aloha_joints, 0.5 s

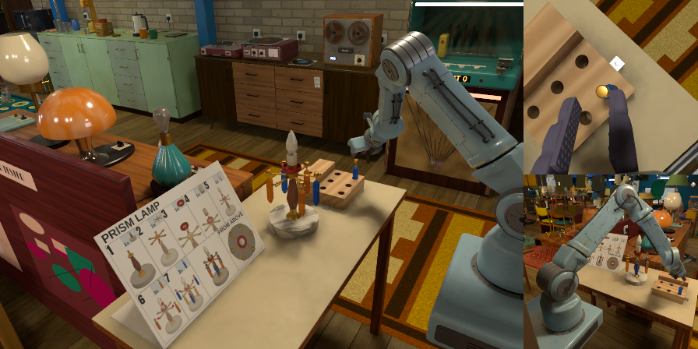R joints 13 47 -33 108 117 26 62, 560 -367 163, 53 -38 -76, -58 -82 1, 27. Torso joints 525. Camera 113 850 760, 52 -71 -47, -82 -56 -6
[0.227, 0.823, -0.583, 1.884, 2.035, 0.461, 1.085, 0.38, 0.525]

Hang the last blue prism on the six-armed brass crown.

[0.219, 0.903, -0.592, 1.841, 2.087, 0.492, 1.061, 0.38, 0.525]
